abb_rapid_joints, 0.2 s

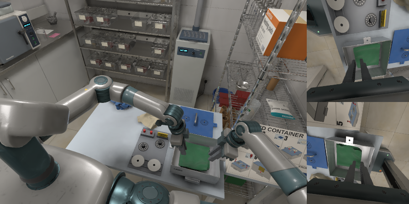R joints 66 86 -68 116 101 -78 -63, 454 -453 152, 4 29 -96, -100 -1 -5, 18. L joints 90 -15 -95 87 84 -69 15, 451 -318 151, 5 -29 -96, 100 1 5, 18. Torso joints 763. Base. Camera -52 -285 912, 71 19 -68, 27 -96 2
T_ROB_R: MoveAbsJ [65.6,85.9,-68.5,116.2,100.7,-77.5,-62.6], vmax, fine, tool0;
T_ROB_R: g_MoveTo 17.7;
T_ROB_L: MoveAbsJ [90.4,-15.2,-94.8,87.5,83.5,-69.1,14.5], vmax, fine, tool0;
T_ROB_L: g_MoveTo 17.7;
Set_torso [763.0];
Set_base [0.0,0.0,0.0];

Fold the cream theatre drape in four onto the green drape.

T_ROB_R: MoveAbsJ [66.2,83.8,-66.5,118.2,98.8,-81.0,-57.3], vmax, fine, tool0;
T_ROB_L: MoveAbsJ [91.4,-11.6,-94.2,90.0,85.0,-70.3,15.3], vmax, fine, tool0;
Set_torso [765.0];
Set_base [0.0,-0.2,0.0];
